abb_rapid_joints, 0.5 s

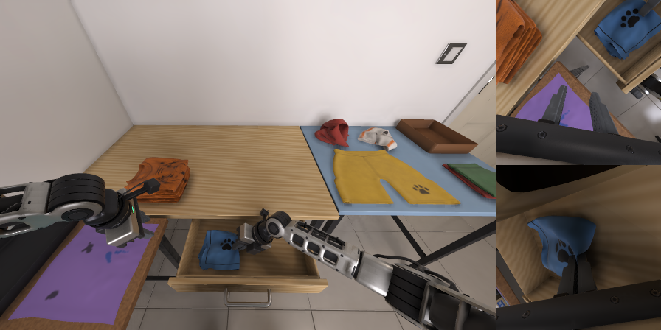R joints 27 20 -64 83 61 -51 42, 365 39 721, 1 62 -79, -1 -79 -62, 3. L joints 71 77 -91 136 59 -72 4, 341 270 913, 26 0 -97, -84 -49 -22, 36. Torso joints 450. Base. Head 0 42. Camera 124 0 1330, 74 0 -67, 0 -100 0
T_ROB_R: MoveAbsJ [27.0,20.2,-63.6,82.8,61.2,-50.9,42.2], vmax, fine, tool0;
T_ROB_R: g_MoveTo 2.6;
T_ROB_L: MoveAbsJ [70.6,76.6,-91.3,135.7,58.6,-72.4,3.7], vmax, fine, tool0;
T_ROB_L: g_MoveTo 35.7;
Set_torso [449.7];
Set_base [0.0,0.0,0.0];
Set_head [-0.1,42.0];

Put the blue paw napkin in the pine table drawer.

T_ROB_R: MoveAbsJ [26.8,22.0,-62.9,83.5,62.9,-51.0,40.4], vmax, fine, tool0;
T_ROB_R: g_MoveTo 0.0;
Set_head [-0.2,42.0];
